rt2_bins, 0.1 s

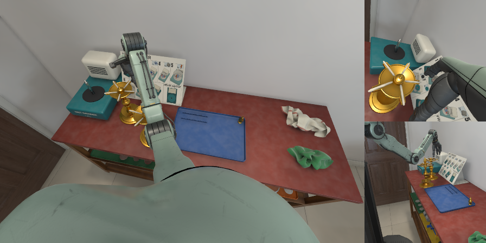R 529 562 293, 0 -1 -100, 46 89 -1, 115, tips 20 -13 148, 30 120 151, 8 125 150, -13 49 80. Base. Head 28 57. Camera 92 33 844, 48 26 -84, 47 -88 0

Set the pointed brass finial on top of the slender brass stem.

0 131 121 128 130 127 128 8 128 130 129 128 125 128 128 125 128 128 128 128 128 128 128 128 128
